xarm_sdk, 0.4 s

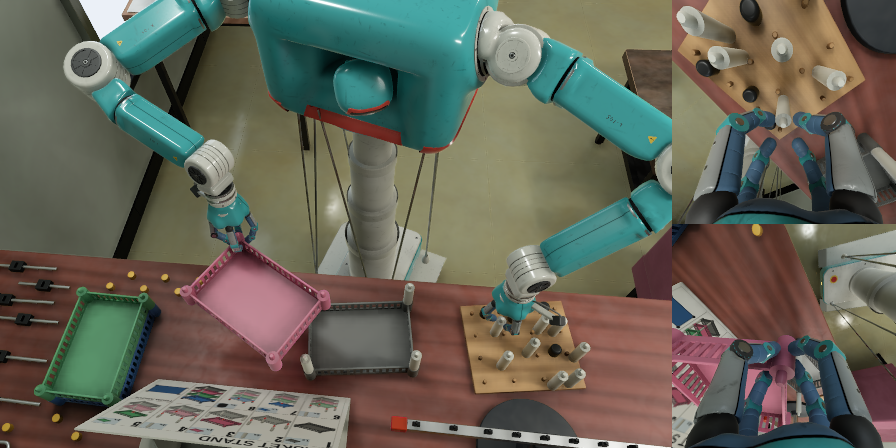R 391 -147 225, 15 14 -98, -55 84 3, 17, tips 0 -14 122, 15 0 121, 0 16 122, -16 0 122. L 281 422 115, 0 0 -100, 86 51 0, 31, tips 0 23 123, 22 0 123, 0 -22 123, -22 0 123. Base. Camera 788 326 1168, -46 -27 -85, -42 91 -6
right.set_servo_cartesian([390.8, -146.8, 225.4, 178.0, 11.8, -147.2])
right.set_gripper_position(114)
right.move_thumb(0.0, -14.3, 121.5)
right.move_index(15.1, 0.0, 120.9)
right.move_middle(0.0, 16.1, 122.1)
right.move_ring(-16.0, 0.0, 122.2)
left.set_servo_cartesian([280.9, 421.5, 115.3, 179.8, 0.1, 120.8])
left.set_gripper_position(208)
left.move_thumb(0.0, 22.5, 123.1)
left.move_index(22.2, 0.0, 123.0)
left.move_middle(0.0, -21.8, 122.7)
left.move_ring(-22.2, 0.0, 122.8)
base.move(0.0, 0.0, 0.0)

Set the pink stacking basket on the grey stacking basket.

right.set_servo_cartesian([388.4, -76.8, 216.0, 178.0, 12.2, -129.1])
right.set_gripper_position(14)
right.move_thumb(0.0, 16.5, 96.6)
right.move_index(-23.9, 0.0, 84.9)
right.move_middle(0.0, -25.8, 80.3)
right.move_ring(24.9, 0.0, 79.3)
left.set_gripper_position(207)
left.move_thumb(0.0, 22.6, 122.7)
left.move_index(22.0, 0.0, 123.1)
left.move_middle(0.0, -21.2, 122.6)
left.move_ring(-22.5, 0.0, 122.9)
